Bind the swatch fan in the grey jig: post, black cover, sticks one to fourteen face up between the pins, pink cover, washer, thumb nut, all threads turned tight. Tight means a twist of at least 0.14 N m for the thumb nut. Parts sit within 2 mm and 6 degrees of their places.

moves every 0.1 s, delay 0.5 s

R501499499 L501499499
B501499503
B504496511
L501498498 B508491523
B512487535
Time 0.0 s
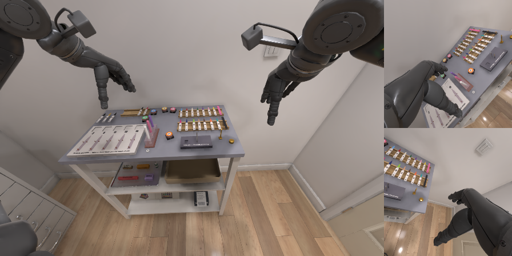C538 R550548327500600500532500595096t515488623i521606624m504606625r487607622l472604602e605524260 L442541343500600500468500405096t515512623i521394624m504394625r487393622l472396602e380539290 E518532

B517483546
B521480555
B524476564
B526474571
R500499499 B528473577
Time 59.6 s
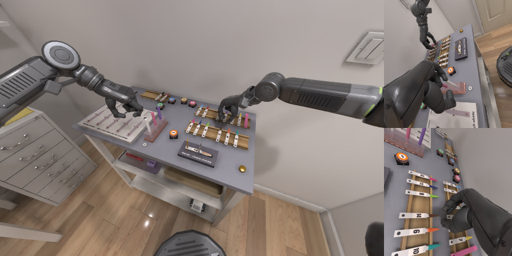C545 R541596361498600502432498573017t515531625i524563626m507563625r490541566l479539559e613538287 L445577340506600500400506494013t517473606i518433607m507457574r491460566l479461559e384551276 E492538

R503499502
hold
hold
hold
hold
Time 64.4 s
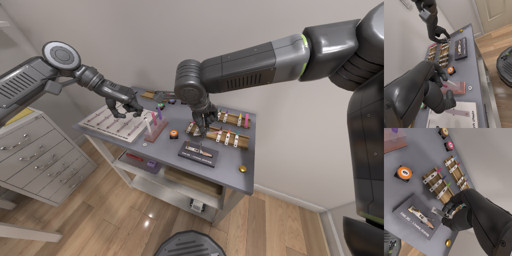C545 R509587328520592467533526591010t514534625i524558626m506560626r490541563l479540557e564512303 L445578340506600500400506494013t517473606i518433607m507457574r491460566l479461559e384551276 E492538

hold
hold
hold
R502499499
hold
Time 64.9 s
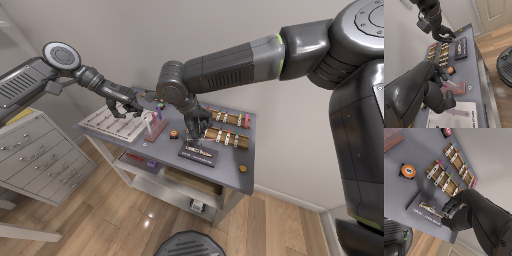C545 R506587324517591461544528585010t515534625i524558626m506560626r490541563l479540557e561512303 L445578340506600500400506494013t517473606i518433607m507457574r491460566l479461559e384551276 E492538

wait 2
R498500500502505500500
R495501501503509500500
R494502500502509500500t500505499
R497503500
R499504499
R501504500
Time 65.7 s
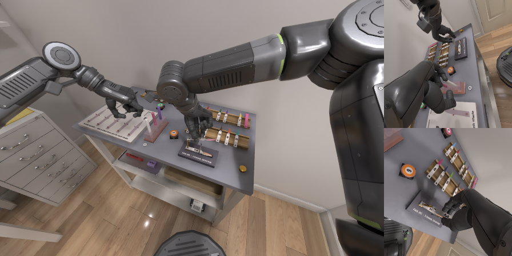C545 R506587324517591461544528585010t515534625i524558626m506560626r490541563l479540557e561512303 L445578340506600500400506494013t517473606i518433607m507457574r491460566l479461559e384551276 E492538

R501504499
R501503500500501500500
R501503500500502500500
R501503500501503500500
R501504500
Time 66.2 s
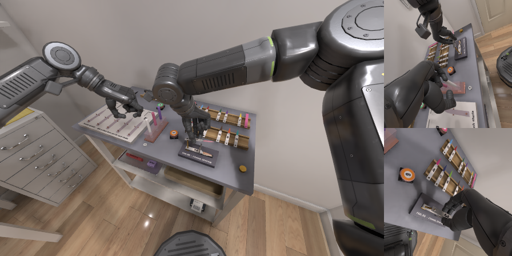C545 R504588325513592462552526581010t514534625i524558626m506560626r490541563l479540557e558513304 L445578340506600500400506494013t517473606i518433607m507457574r491460566l479461559e384551276 E492538

R500504500
R501502499501500501500
R501501498503500502500
R503501497508498505500e508492495
R504502496513497508500
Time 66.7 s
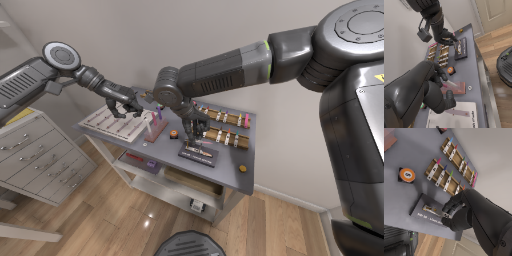C545 R504590325513592462554526580010t514534625i524558626m506560626r490541563l479540557e558514304 L445578340506600500400506494013t517473606i518433607m507457574r491460566l479461559e384551276 E492538

R505503495515497510500
R505504495514497512500
R504504497510497510500
R503503498507497508500
R502503499505497504500
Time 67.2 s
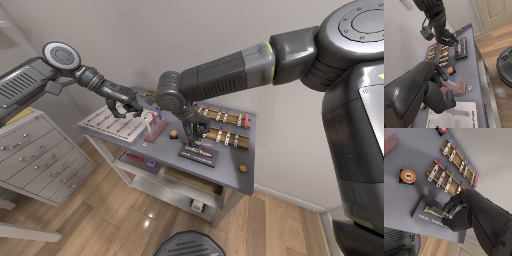C545 R504592325510594468552522582010t514534625i524558626m506560626r490541563l479540557e559514304 L445578340506600500400506494013t517473606i518433607m507457574r491460566l479461559e384551276 E492538

R501502499504497502500
R501501498506497500500
R501501498508498498500
R500502497510499496500
R500505497511501495500
